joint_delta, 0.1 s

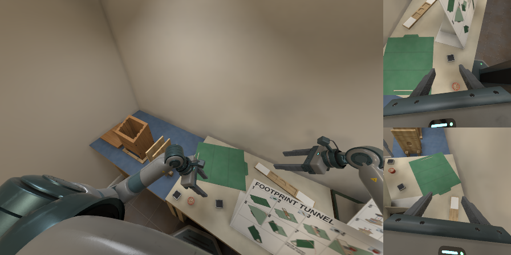R joints 27 48 -22 110 -105 81 -29, 591 -270 250, 27 52 -81, 89 -46 0, 94. L joints 8 24 -32 137 -134 99 -17, 368 53 167, 8 -50 -86, -97 -25 6, 76. Torso joints 886. Base. Camera 129 27 813, 65 25 -72, 36 -93 0

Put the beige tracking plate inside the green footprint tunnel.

R492509477434477501441500 L566466320463365543612500 B500500500
